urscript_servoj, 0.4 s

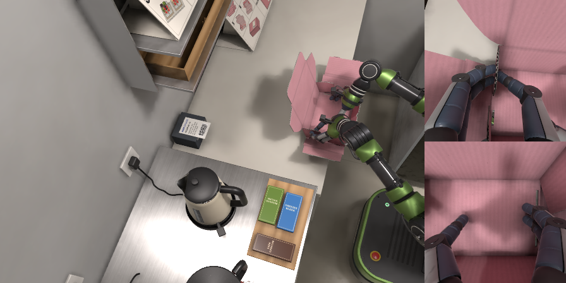R joints 16 -2 104 44 -95 63, 520 -244 21, 44 2 -90, 14 -99 4, 94, tips 0 -57 145, 12 54 147, -12 56 145. L joints -37 6 96 14 -50 111, 556 -98 62, 64 2 -77, 4 -100 0, 0, tips 0 8 144, 12 -5 145, -12 -6 146. Torso joints 625. Base. Camera 471 605 1386, 30 -36 -88, -91 -38 -16
servoj([0.2725, -0.0373, 1.8131, 0.7732, -1.6550, 1.1033]) # right
rq_move(64) # right
set_thumb([0.000, -0.057, 0.145]) # right
set_index([0.012, 0.054, 0.147]) # right
set_middle([-0.012, 0.056, 0.145]) # right
servoj([-0.6537, 0.1042, 1.6792, 0.2400, -0.8699, 1.9458]) # left
rq_move(255) # left
set_thumb([0.000, 0.008, 0.144]) # left
set_index([0.012, -0.005, 0.145]) # left
set_middle([-0.012, -0.006, 0.146]) # left
set_torso([0.625])
set_base([0.000, 0.000, 0.0000])

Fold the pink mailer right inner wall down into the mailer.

servoj([0.2636, -0.0388, 1.7776, 0.7526, -1.6267, 1.0848]) # right
rq_move(70) # right
set_thumb([0.000, -0.055, 0.146]) # right
set_index([0.012, 0.053, 0.147]) # right
set_middle([-0.012, 0.054, 0.146]) # right
servoj([-0.6531, 0.1104, 1.6536, 0.2733, -0.9219, 1.9812]) # left
set_thumb([0.000, -0.014, 0.131]) # left
set_index([0.012, 0.013, 0.136]) # left
set_middle([-0.012, 0.013, 0.136]) # left
set_torso([0.623])
set_base([0.000, 0.000, -0.0003])
